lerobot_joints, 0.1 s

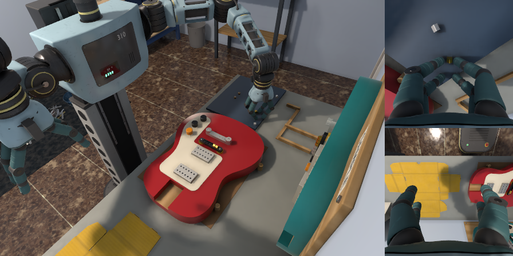R joints 0 108 28 113 -61 107 122, 354 -361 321, 0 0 -100, 0 100 0, 112, tips 19 -66 131, 19 66 131, -19 66 131, -19 -66 131. L joints 93 53 -112 90 -88 70 84, 508 292 23, 1 -1 -100, 67 74 0, 15, tips 19 15 131, 19 -16 131, -19 -15 131, -19 15 131. Torso joints 677. Base. Camera 776 -415 684, -47 53 -71, 80 60 -7
{"right_j1.pos": -0.1, "right_j2.pos": 108.2, "right_j3.pos": 28.1, "right_j4.pos": 113.2, "right_j5.pos": -61.1, "right_j6.pos": 106.6, "right_j7.pos": 122.2, "right_grip.pos": 100, "right_thumb_x.pos": 18.6, "right_thumb_y.pos": -65.9, "right_thumb_z.pos": 131.1, "right_index_x.pos": 18.6, "right_index_y.pos": 65.8, "right_index_z.pos": 131.2, "right_middle_x.pos": -18.6, "right_middle_y.pos": 65.7, "right_middle_z.pos": 131.2, "right_ring_x.pos": -18.6, "right_ring_y.pos": -65.8, "right_ring_z.pos": 131.2, "left_j1.pos": 93.3, "left_j2.pos": 53.2, "left_j3.pos": -112.0, "left_j4.pos": 89.9, "left_j5.pos": -87.8, "left_j6.pos": 70.0, "left_j7.pos": 83.9, "left_grip.pos": 13, "left_thumb_x.pos": 18.6, "left_thumb_y.pos": 15.2, "left_thumb_z.pos": 130.8, "left_index_x.pos": 18.6, "left_index_y.pos": -15.6, "left_index_z.pos": 130.9, "left_middle_x.pos": -18.6, "left_middle_y.pos": -15.0, "left_middle_z.pos": 131.1, "left_ring_x.pos": -18.6, "left_ring_y.pos": 14.8, "left_ring_z.pos": 131.0, "t1.pos": 677.1, "forward.pos": 0.0, "left.pos": 0.0, "turn_left.pos": 0.0}

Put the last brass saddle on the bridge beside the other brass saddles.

{"right_j1.pos": -0.2, "right_j2.pos": 108.4, "right_j3.pos": 28.2, "right_j4.pos": 113.1, "right_j5.pos": -61.0, "right_j6.pos": 106.5, "right_j7.pos": 122.1, "right_grip.pos": 100, "right_thumb_x.pos": 18.6, "right_thumb_y.pos": -65.8, "right_thumb_z.pos": 131.2, "right_index_x.pos": 18.6, "right_index_y.pos": 65.7, "right_index_z.pos": 131.2, "right_middle_x.pos": -18.6, "right_middle_y.pos": 65.7, "right_middle_z.pos": 131.2, "right_ring_x.pos": -18.6, "right_ring_y.pos": -65.7, "right_ring_z.pos": 131.2, "left_j1.pos": 93.2, "left_j2.pos": 53.2, "left_j3.pos": -112.1, "left_j4.pos": 89.8, "left_j5.pos": -88.0, "left_j6.pos": 69.7, "left_j7.pos": 83.9, "left_grip.pos": 6, "left_thumb_x.pos": 18.6, "left_thumb_y.pos": 11.2, "left_thumb_z.pos": 130.8, "left_index_x.pos": 18.6, "left_index_y.pos": -10.6, "left_index_z.pos": 130.9, "left_middle_x.pos": -18.6, "left_middle_y.pos": -11.0, "left_middle_z.pos": 131.1, "left_ring_x.pos": -18.6, "left_ring_y.pos": 10.8, "left_ring_z.pos": 131.0, "t1.pos": 677.0, "forward.pos": 0.2, "left.pos": 0.0, "turn_left.pos": 0.0}
